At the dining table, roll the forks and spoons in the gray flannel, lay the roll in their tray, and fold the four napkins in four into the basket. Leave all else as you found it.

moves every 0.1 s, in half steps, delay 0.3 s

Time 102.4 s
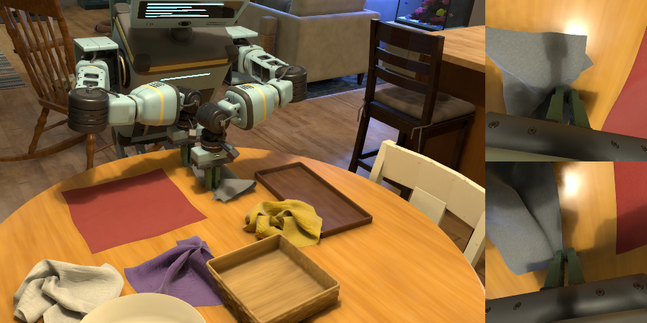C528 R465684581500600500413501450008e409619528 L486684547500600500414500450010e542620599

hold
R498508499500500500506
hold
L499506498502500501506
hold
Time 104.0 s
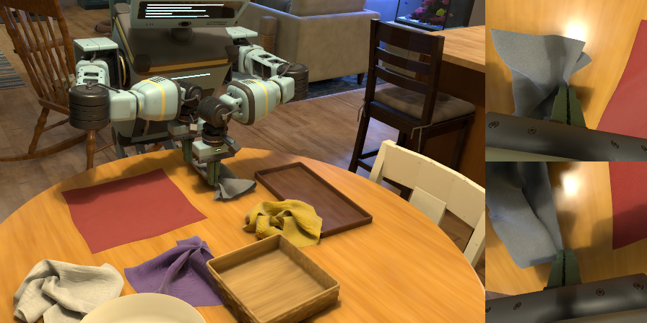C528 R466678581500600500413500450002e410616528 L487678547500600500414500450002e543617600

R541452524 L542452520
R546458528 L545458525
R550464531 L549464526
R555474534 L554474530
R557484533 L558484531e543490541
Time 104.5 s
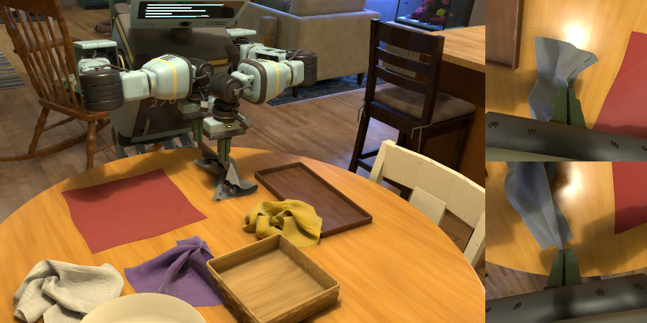C528 R474663586500600500413500450002e419605531 L495663551500600500414500449002e550608605

R559498533 L558496531e544496543
R557508535 L558506531e542502543
R557520535 L558516531
R555526532 L558520529
R552534531 L555528528
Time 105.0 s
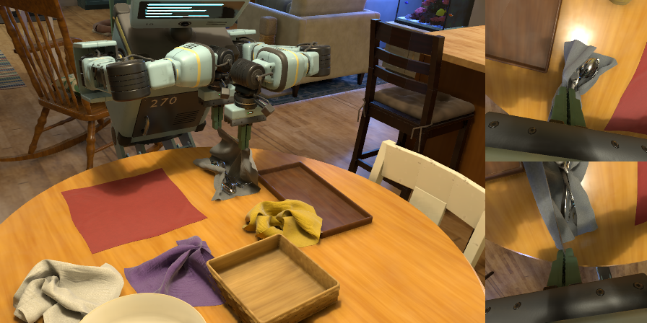C528 R488657595500600500413500450002e434602539 L509657559500600500414499449002e561605616

R548540530 L551532527
R541548524e538520529 L544540523
R534554520 L536544518e519516528
R525554515 L528544512e514514523
R518548511 L521538508e510518515
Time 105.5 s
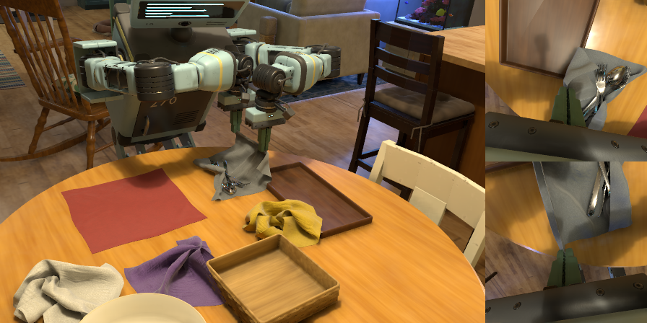C528 R503664603500600500413500450002e448606548 L523663568499600500414500450002e572609628

R510538507 L513534506
R506530508 L509526505
hold
hold
R498502499
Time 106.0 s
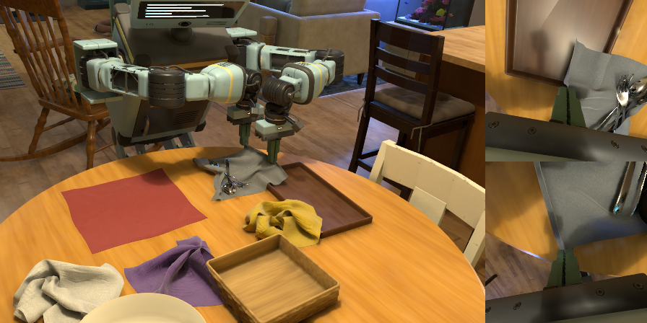C528 R509677607500600500413500450002e454612553 L530673572499600500414500450002e576615634

L501500496
hold
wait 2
R499508504 L502502499
R501516504 L506504500
R500518506 L510506501
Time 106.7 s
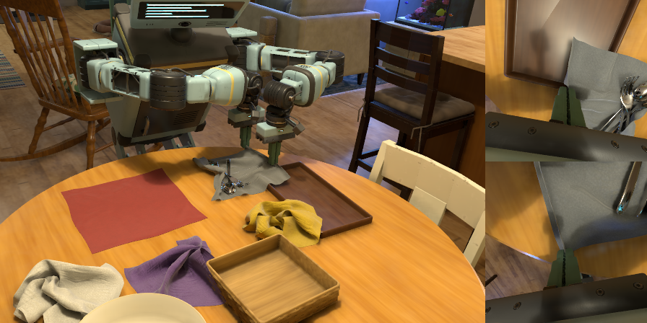C528 R510679607500600500413500450002e455613554 L531675572499600500414500450002e576615634

R500518506e501526498 L511506499
R500516506e501534498 L509504498
R498512506e502530501 L507502498499500498500
hold
hold
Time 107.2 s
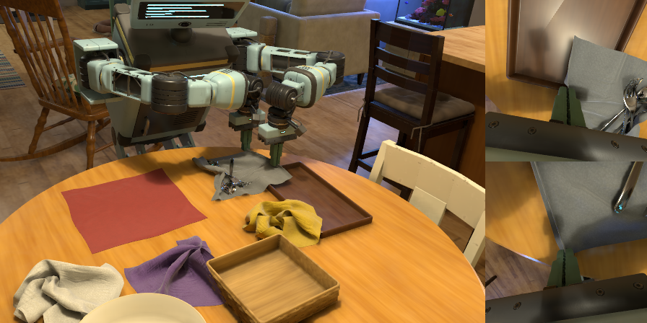C528 R511682608500600499413500450002e456616554 L532676573499600501414500450002e577616636

R495504505
hold
hold
R496502505502500501528 L502498494498500499528
hold
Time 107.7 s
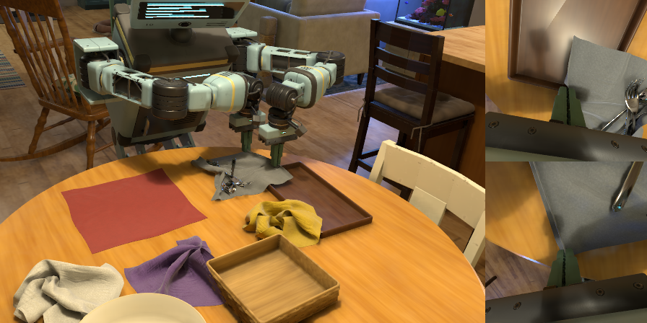C528 R511683608501600499413500450002e456619554 L533677573500600501413500450002e577616636

L501500498
hold
hold
hold
hold
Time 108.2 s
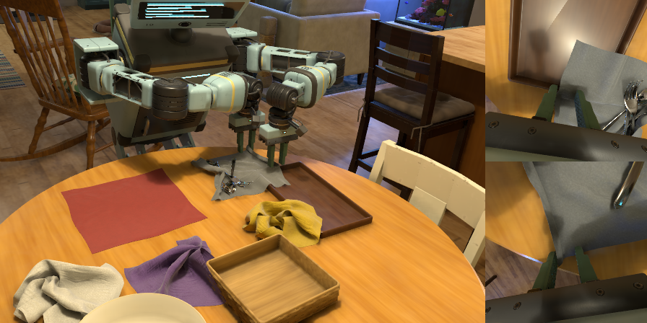C528 R510683609500600500413500450030e456619554 L533676573500600500413500450030e577616636

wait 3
R498478499 L498480499500500500540
R495454496 L498458499500500500540
R484436491 L499448496500500500540
R471434484 L499452489500500500540
R452450472 L488468478500500500540e487478480
R434470461 L476486468500500500529
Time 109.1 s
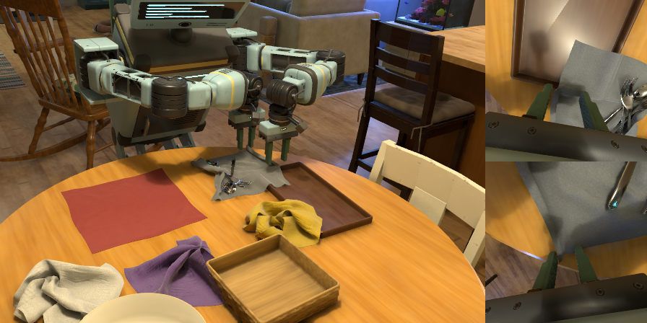C528 R510678609500600500413500450030e455617554 L533672572500600500413500450053e577614636

R425482456 L469498462
R426488454 L467500462
R426490454e429492455 L467498464
R425492456e425488458 L464498467
R425494456 L463500469
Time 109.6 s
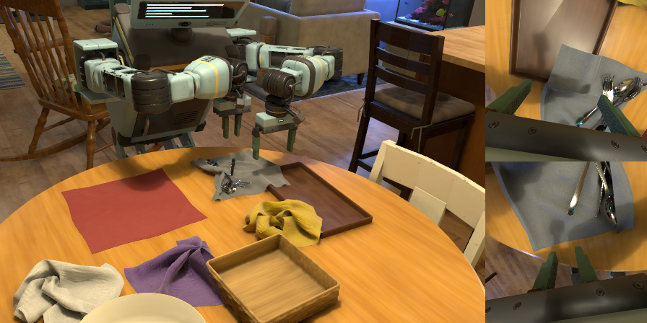C528 R496667600501600500413501450030e443611543 L529665566500600500414500450110e573610630

R426498454 L462500471
R426500452 L462502473
R426500452 L459502476
R427500450 L458504478
R427502450 L460506479
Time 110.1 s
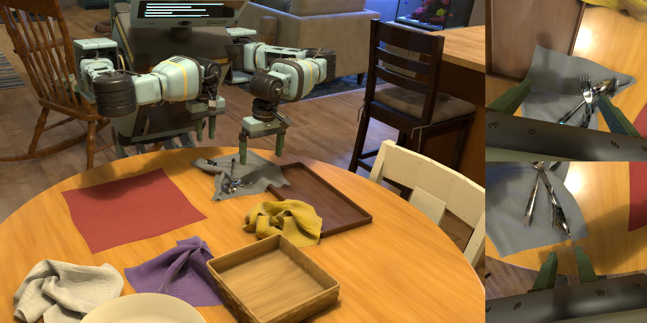C528 R476665588501600500413501450030e422610532 L520665557500600500414500450110e565610619

R431502451 L460508480
R434504453 L462510481e472498475
R442504457 L465510484
R450504463e423498508 L470510488
R462502471e442498509 L476508491
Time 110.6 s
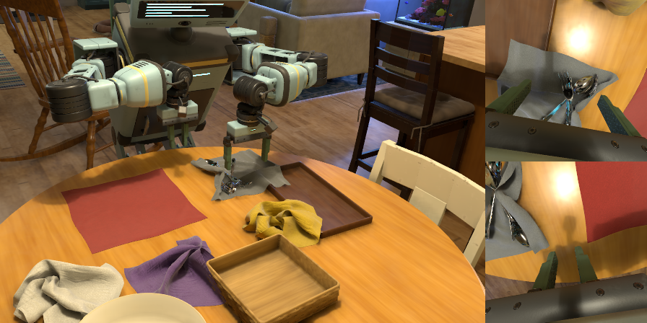C528 R457665575501600500413501450030e396613526 L509666551500600500414500450110e557611611

R473502478 L483506493
R486502490
R495500496
R500500500
hold
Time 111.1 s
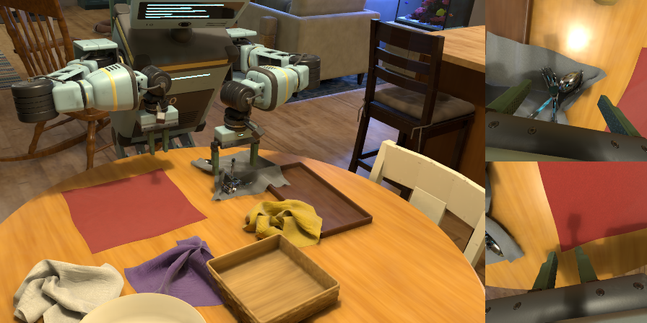C528 R445666566501600500413501450030e377614528 L502669548500600500414500450110e552612606

hold
hold
R520500512500500500495 L500500494500500500495
R541502526 L497500487
R560504538500500500495 L495502480500500500495
R569506544 L492502477
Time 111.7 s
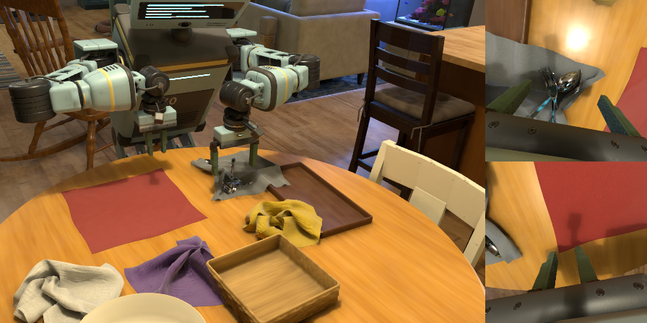C528 R444666565500600500413500450030e376614528 L501669548500600500414500450110e552612606

R572508547500500500495 L486502475500500500495
R571512549e604496508 L478504473
R571514549500500500495 L472506473500500500495
R569516550 L467508476
R565526549501498498497 L461512475500500500495
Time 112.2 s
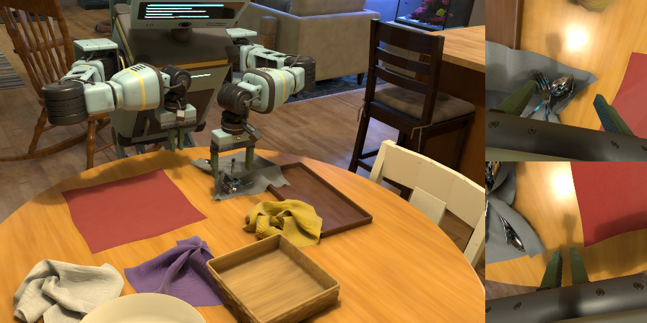C528 R459667575500600500413500450015e399614526 L499669542500600500414500450095e547613603

R558534545 L459518476
R537542531500500500497 L469526483500500500495
R518548516 L484528491e482510491
R507546504 L495524495498500499495e496506499
R502536501501500498500 L499516498e500506500
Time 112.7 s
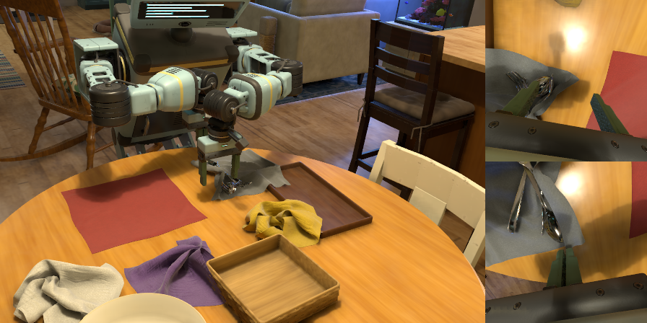C528 R477674588500600500414500450003e424616532 L490672536500600500414500450085e537615597

R500518500 L500510500500500500495e500504500
hold
L500500500499500502495
hold
R500500500 L500500500500500500495
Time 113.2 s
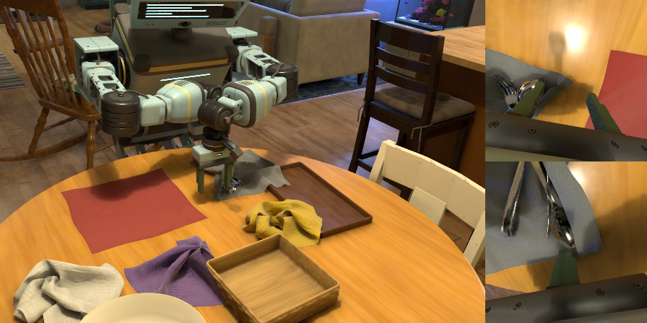C528 R479683590500600500413500450000e427622533 L488677534501600500414501450070e534617596

hold
L500500500500500500495
R491500495
R479500488 L500500500500500500495
R466500480e459492482
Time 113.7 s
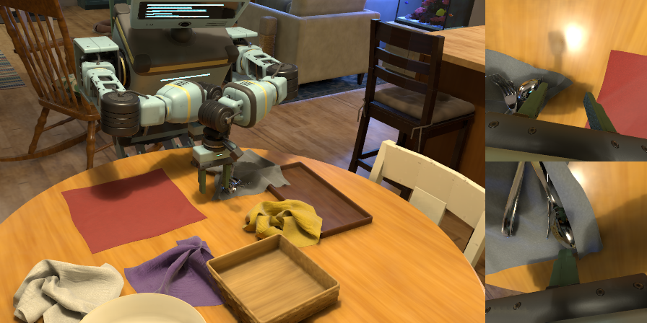C528 R479683590500600500413500450000e427622533 L488677534500600500414500450060e534617596

R457500475 L500500500500500500495
R453500474
R453500474 L500500500500500500495
R453500474
R453500474 L500500500500500500495
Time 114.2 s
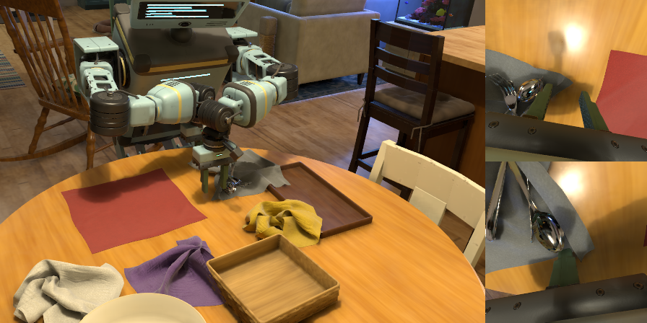C528 R473683587500600500413500450000e420621530 L488677534500600500414500450045e534617596

R451500474
R451500474 L500500500500500500495
R454496479e443492496
R459490482e449486498
R474480489
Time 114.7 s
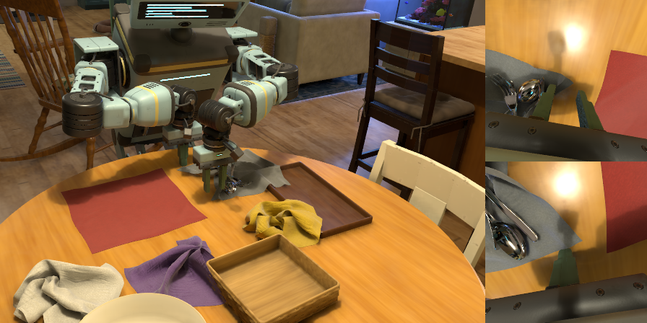C528 R460683580500600500414500450000e404621527 L488677534500600500414500450035e535617596

R487472494
R496472499
R498478501
R499486502
hold
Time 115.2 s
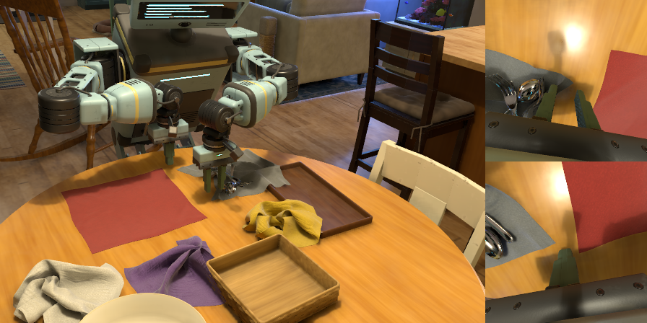C528 R452679575500600500413500450000e392618526 L488677534500600500414500450030e535617596

R500500500
hold
R500500500500500500530
R509500498500494500500 L499500502500506500500
R520500495500488500500 L499500502500514500500
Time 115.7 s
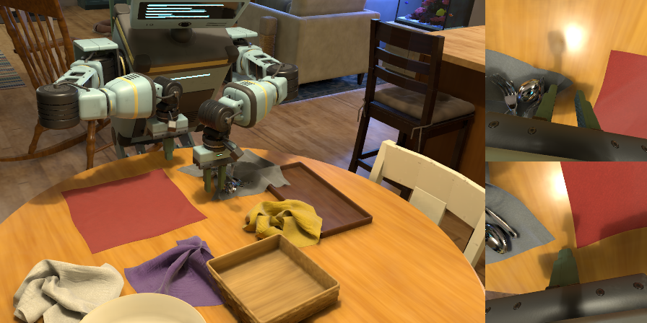C528 R451676576500600500413500450000e392616526 L488677534500600500414500450030e535617596

R531502494500480500500 L501502502500522500500
R535502493500474500500 L502502501500528500500
R533502495500472500500 L502502501500532500500
R529504494500472500500 L499504502500532500500
R524506494500472500500 L499506502500532500500
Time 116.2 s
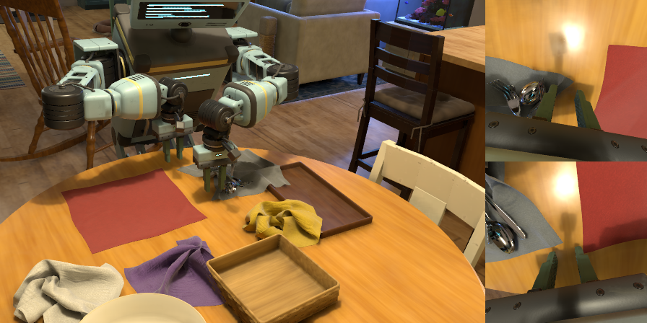C528 R456676575500600500420500441030e395617526 L488678535500600500408500461030e535617596

R519506497500472500500e515498500 L499506502500532500500
R511512499500476500500 L502510501500526500500e500500500
R504518499500482500500 L500518500500520500500
R502524499500490500500 L500522500500512500500
R501528498 L500526500
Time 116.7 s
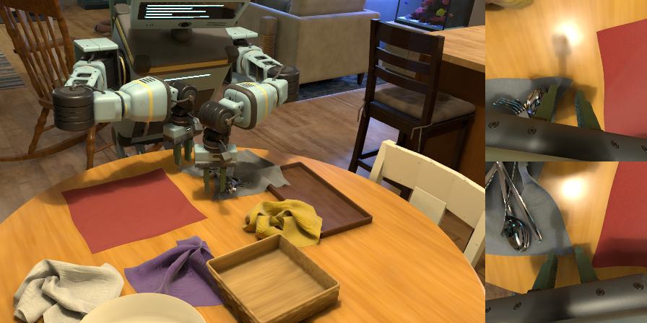C528 R463678574500600500438500422030e401617526 L488679535500600500401500489030e535619596

R500524500 L500522500
R500518500 L500516500
R500510500 L500508500
hold
hold
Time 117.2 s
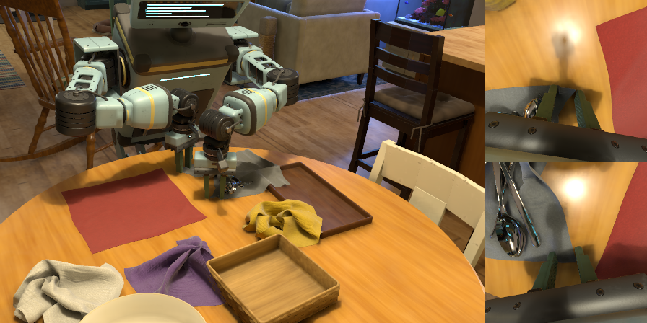C528 R463684573500600501443500418030e402620526 L488684535500600500400500496030e535621596

R500506500500500500496 L500506500500500500496
hold
R500506500498500499496
R498506499498500501496
L500506500500500500496
R497506497499500502496 L498506499500500500496
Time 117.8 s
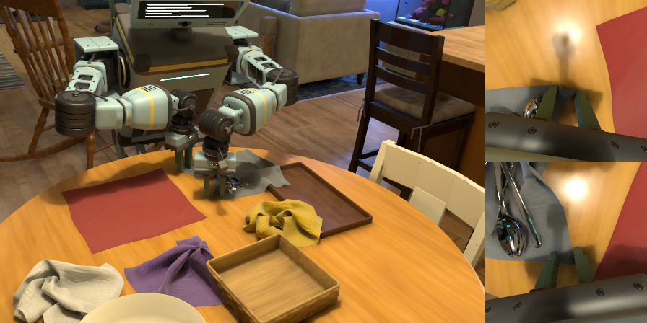C528 R463684574501600501443501418025e401621526 L488684535500600500400500497030e535621596

L498506499500500500496
R499506498499500502496 L498506499499500502496
L500506500499500502496
R499506498500500500496 L500506500502498501496
L498506499502498501496
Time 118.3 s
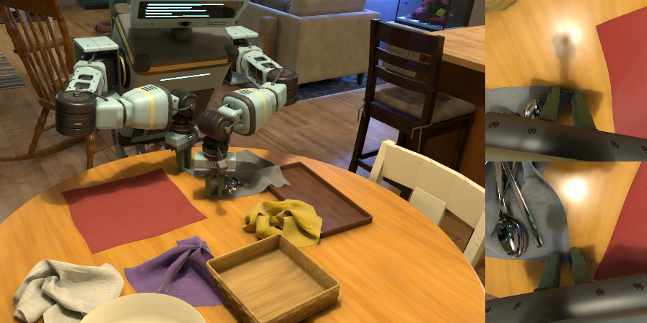C528 R463684574500600500443501418015e402621526 L489684535501600500400501497019e535621596

R497506497499500502497 L498506499500500500496
L500506500499500502497
R498506499498500501497 L500506500499500502497
hold
R498506499500500500500 L498506499500500500497
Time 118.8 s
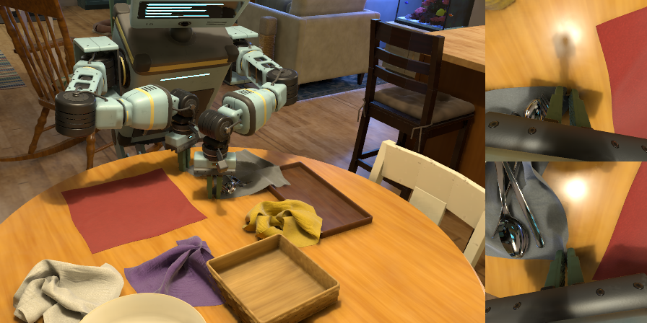C528 R463684574500600501443501418006e402621526 L488684535501600500400501496010e535621596

hold
hold
hold
L500506500500500500497
hold
hold
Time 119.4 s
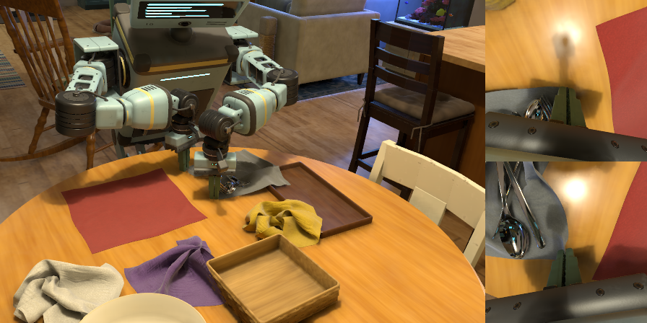C528 R463684573500600500443500418002e402621526 L488684535500600500400500496002e535622596

R496502501500506500500 L500502494500494500504
R492496500500514500500 L497496489500486500500
R487490501500520500500 L495488482500480500500
R485486502500522500500 L493482479500476500500
R482488503500526500500 L494484478500472500500
